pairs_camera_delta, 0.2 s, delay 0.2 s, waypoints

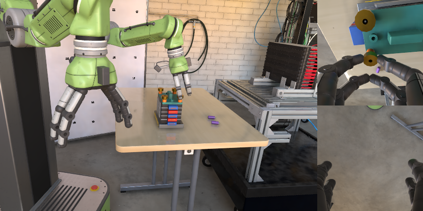R -134 46 493, -5 94 33, 74 -19 65, 126, tips 18 -74 147, 18 74 147, -18 74 147, -18 -74 147. L 100 -46 927, 23 92 32, 0 -33 94, 20, tips 18 18 146, 18 -18 146, -18 -7 142, -18 6 142. Base. Camera 1099, 5 -94 -33

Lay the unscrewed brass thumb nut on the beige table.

R: position x=+0 y=+0 z=+0 rotation rx=-0.1 ry=-0.1 rz=+0.0 | L: position x=-6 y=-5 z=+12 rotation rx=+3.2 ry=-54.1 rz=-19.0 grip=-14 thumb thumb_x=+0 thumb_y=-10 thumb_z=-4 index index_x=+0 index_y=+16 index_z=-6 middle middle_x=+0 middle_y=+3 middle_z=-1 ring ring_x=+0 ring_y=-4 ring_z=-2 | base forward=+0 left=+0 turn_left=+0.0
